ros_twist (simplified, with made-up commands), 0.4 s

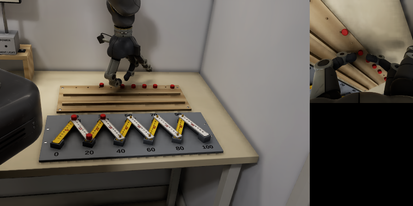R 701 100 23, 5 -1 -100, 99 -9 6, 24, tips 0 -25 157, 30 125 157, 0 23 160, -30 124 157. Camera -144 -406 520, 79 35 -50, 45 -89 10

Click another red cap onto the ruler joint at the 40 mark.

twist: {linear: {x: 0.001, y: -0.001, z: -0.004}, angular: {x: 0.00, y: 0.00, z: 0.00}}
gripper: {position: 0.024}
thumb: {thumb_x: 0.000, thumb_y: 0.000, thumb_z: 0.000}
index: {index_x: 0.000, index_y: 0.000, index_z: 0.000}
middle: {middle_x: 0.000, middle_y: 0.000, middle_z: 0.000}
ring: {ring_x: 0.000, ring_y: 0.000, ring_z: 0.000}
